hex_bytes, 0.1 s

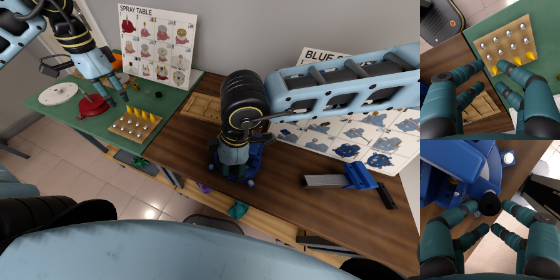R 49 360 161, 0 100 0, 11 0 -99, 31, tips 19 -23 130, 19 24 130, -19 8 126, -19 -8 127. L -277 274 335, 0 100 0, -66 0 75, 16, tips 19 17 131, 19 -16 131, -19 -16 131, -19 16 131. Base. Camera 455, 0 83 56, 100 0 0

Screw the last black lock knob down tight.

804836803801800528BE78008138078007F080780083F8188007C1818800800800800800800DB3800800800800800800800800800800800800800800800
